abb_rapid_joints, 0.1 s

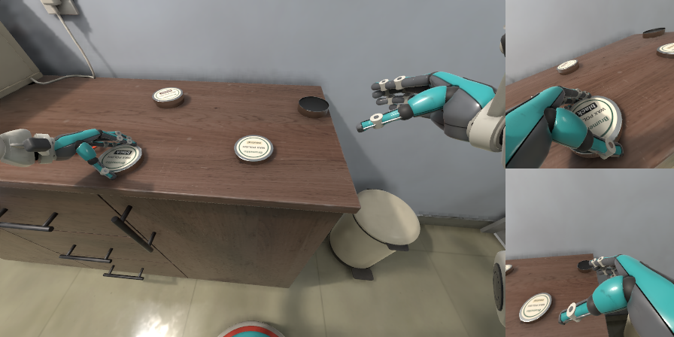R joints 57 42 -5 143 52 -95 97, 360 -112 948, 43 74 -52, 89 -44 12, 63, tips 10 -8 81, 14 69 82, 3 70 83, -8 70 80, -19 69 68. L joints 18 60 17 100 93 -69 13, 378 271 812, 9 -61 -79, -99 1 -11, 63, tips 12 9 80, 14 -67 83, 3 -74 82, -8 -74 78, -19 -69 68. Torso joints 176. Camera 150 8 1062, 66 6 -75, 9 -100 0
T_ROB_R: MoveAbsJ [57.4,41.8,-5.4,143.2,52.2,-95.2,97.2], vmax, fine, tool0;
T_ROB_R: g_MoveTo 63.4;
T_ROB_R: Set_thumb [9.8,-7.6,81.3];
T_ROB_R: Set_index [13.9,69.4,82.1];
T_ROB_R: Set_middle [2.6,69.8,82.7];
T_ROB_R: Set_ring [-8.3,70.1,80.3];
T_ROB_R: Set_little [-18.6,68.6,67.6];
T_ROB_L: MoveAbsJ [17.6,60.3,17.1,100.1,93.2,-69.2,12.9], vmax, fine, tool0;
T_ROB_L: g_MoveTo 63.4;
T_ROB_L: Set_thumb [11.9,9.5,80.4];
T_ROB_L: Set_index [13.9,-66.6,83.0];
T_ROB_L: Set_middle [2.6,-73.8,81.6];
T_ROB_L: Set_ring [-8.1,-74.4,78.1];
T_ROB_L: Set_little [-18.6,-68.7,67.5];
Set_torso [176.3];

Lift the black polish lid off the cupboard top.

T_ROB_R: MoveAbsJ [57.5,41.8,-5.3,143.3,52.3,-95.3,97.3], vmax, fine, tool0;
T_ROB_L: MoveAbsJ [18.4,61.2,17.1,100.6,93.6,-69.9,14.1], vmax, fine, tool0;
T_ROB_L: g_MoveTo 54.9;
T_ROB_L: Set_thumb [8.8,3.4,81.5];
T_ROB_L: Set_index [13.2,-67.6,83.0];
T_ROB_L: Set_middle [2.8,-65.7,83.3];
T_ROB_L: Set_ring [-8.0,-72.8,78.8];
T_ROB_L: Set_little [-18.6,-68.4,67.5];
